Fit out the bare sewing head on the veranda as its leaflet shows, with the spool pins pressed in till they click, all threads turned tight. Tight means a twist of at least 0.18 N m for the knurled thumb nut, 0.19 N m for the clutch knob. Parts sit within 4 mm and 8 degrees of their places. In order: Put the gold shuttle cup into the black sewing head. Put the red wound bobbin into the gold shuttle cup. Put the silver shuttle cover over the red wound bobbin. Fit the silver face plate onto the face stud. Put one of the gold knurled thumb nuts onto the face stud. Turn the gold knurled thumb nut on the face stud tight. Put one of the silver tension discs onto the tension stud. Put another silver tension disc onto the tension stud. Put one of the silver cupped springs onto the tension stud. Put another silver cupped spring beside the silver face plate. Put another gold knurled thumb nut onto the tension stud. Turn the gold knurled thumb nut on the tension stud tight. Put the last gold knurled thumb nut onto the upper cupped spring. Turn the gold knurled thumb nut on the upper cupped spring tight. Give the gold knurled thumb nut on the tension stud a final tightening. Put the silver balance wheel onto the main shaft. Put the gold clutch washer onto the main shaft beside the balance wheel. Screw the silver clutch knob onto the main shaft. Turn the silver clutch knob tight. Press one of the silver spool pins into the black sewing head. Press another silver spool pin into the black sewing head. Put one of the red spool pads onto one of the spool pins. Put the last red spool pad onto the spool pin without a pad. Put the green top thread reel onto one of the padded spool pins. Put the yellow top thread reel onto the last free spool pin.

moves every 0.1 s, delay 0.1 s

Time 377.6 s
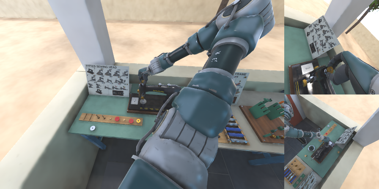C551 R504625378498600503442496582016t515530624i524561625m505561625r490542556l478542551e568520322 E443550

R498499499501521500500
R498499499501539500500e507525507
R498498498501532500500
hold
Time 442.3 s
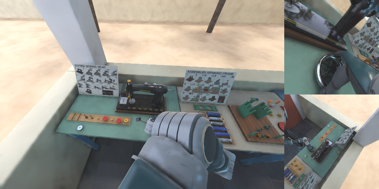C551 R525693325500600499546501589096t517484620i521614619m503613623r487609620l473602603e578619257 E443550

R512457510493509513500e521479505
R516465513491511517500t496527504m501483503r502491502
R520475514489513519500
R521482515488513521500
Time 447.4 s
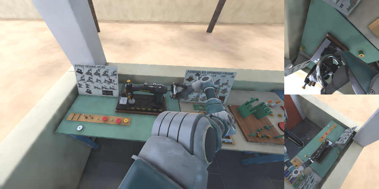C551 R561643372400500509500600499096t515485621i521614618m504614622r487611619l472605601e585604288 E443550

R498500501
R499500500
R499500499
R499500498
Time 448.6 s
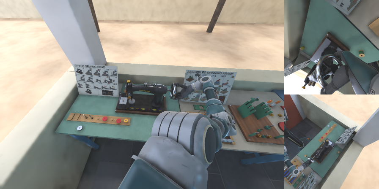C551 R561643371400500509500600499096t516485621i521614618m504614623r487611620l472605601e585605287 E443550

Rt496522503i497480506m501481503
hold
hold
R494499500
R490499501
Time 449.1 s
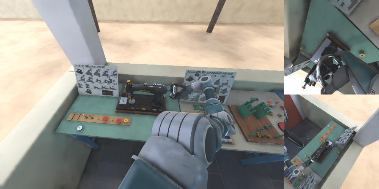C551 R560643372400500509500600499096t515485621i521614618m504614623r487611619l472605601e585605288 E443550

R486499501
R486498501
R487499500
R489499500
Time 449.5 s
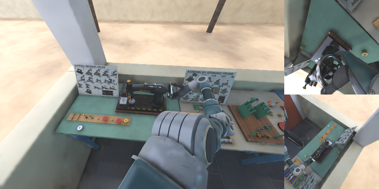C551 R555643373400500509500600499096t515485621i521614618m504614623r487611619l472605601e584607287 E443550

R492499500
hold
hold
R499499500t498511502i498490504m500490502r503494502
Rt499500500i500500501m500500501r500500501
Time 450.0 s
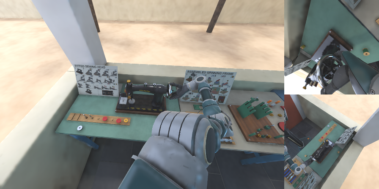C551 R553643373400500509500600499096t515485621i521614618m504614623r487611619l472605601e583607287 E443550

Rt500499499i500501499m500501499r500501499l500501499
Rt500498499i500500499m500501499r500501499l500502499
R499500499t500498498i500500499m500501498r501501498l500503498
R501500499t500497498i500501498m500502498r501502498l500503498
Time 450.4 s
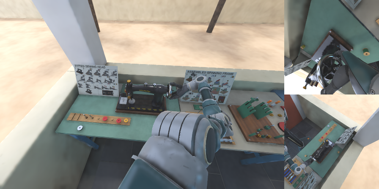C551 R554643373400500509499600499096t515483620i521617617m504617621r486614618l472607600e583607287 E443550

R510500498t500491495i500508494m500506494r501509493l501506495
R521500496t502491496l499511491
R529500493501499499500t500494496i500505497r500506496
R530500490502498498500t500497498i500499501m500501499
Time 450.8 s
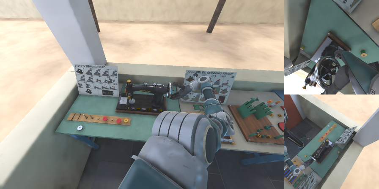C551 R560643372400500509500600499096t516474615i521625611m504622616r487622612l472614595e584606288 E443550

R521500484504496496500t499499499i500497503
R508501477507494493500
R493502467510490490500
R482503460512487488500i500499501e509504459
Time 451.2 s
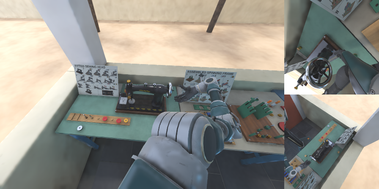C551 R567644365400507503507600507096t515472614i521622614m504623615r487623612l471618592e587603284 E443550

R472503457514486486500e507504455
R466504458515485486500e503504457
R462506463515484486500
R459508470516483485500
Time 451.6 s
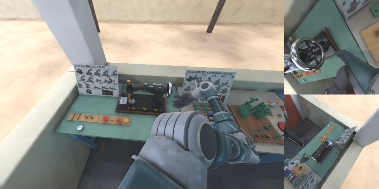C551 R554647345406530483523591533096t515472614i521621615m504623615r487622612l471618592e590606261 E443550

R458509477516482485500
R457509482516481486500
R457511487516481486500
R457512490516482486500
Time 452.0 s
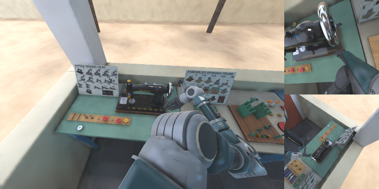C551 R540651337419551471528577557096t515472614i521621615m504623615r487622612l471618592e590607256 E443550

R457513494516482486500
R457513497516481486500
R457513499516481486500
R457514501516481487500
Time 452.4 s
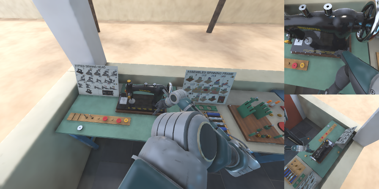C551 R523657335441573466523556580096t515472614i521621615m504623615r487622612l471618592e588609258 E443550

R457515502516481487500
R457515503516481487500
R456515503517481486500
R455516502517481486500
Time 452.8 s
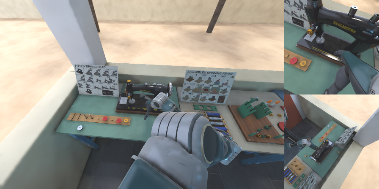C551 R506664336465589472506532594096t515472614i521621615m504623615r487622612l471618592e584613268 E443550

R454517501516481486500
R453518500516481487500
R451519498515482488500
R451519496514484489500
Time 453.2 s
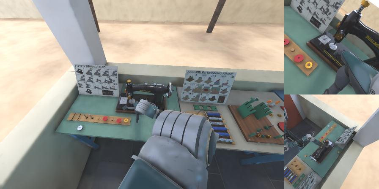C551 R485673337492599490480508598096t515472614i521621615m504623615r487622612l471618592e569622281 E443550

R460515494510489492500
R472511493506494496500
R486506495502498499500
hold
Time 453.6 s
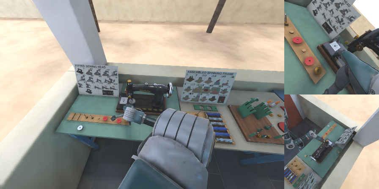C551 R474678335500600499469501595096t515472614i521621615m504623615r487622612l471618592e560627283 E443550

R501499499500500500500
R501499499
hold
Rt500501501i500498502m501498501r500498501
Rt500506504i501493505m501495503r500476506l501494505
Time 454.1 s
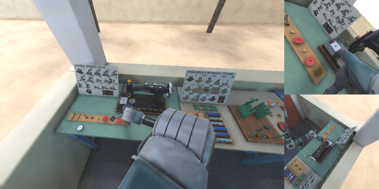C551 R473678335501600499469501595096t515472614i521621615m504622615r487622612l471618592e559628283 E443550

Rt501511507i502488508m502489507r500437495l503459515
Rt500514507i502487507m502487508r502426468l507429497
Rt499510506i501490505m502489507r503447451l507432465
Rt500506503r502480464l503464457
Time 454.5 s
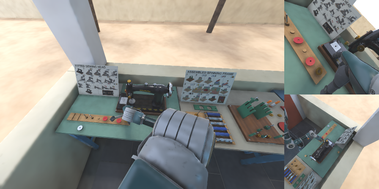C551 R473678335501600499469501595096t515484621i523609623m506611623r488549595l477559600e559628283 E443550

Rr501496485l502492471
Rm500499500l500500490
R499501499t500503501i500498501m500497500r500500496l501500496
R495507497t500508501i500492501m500491500
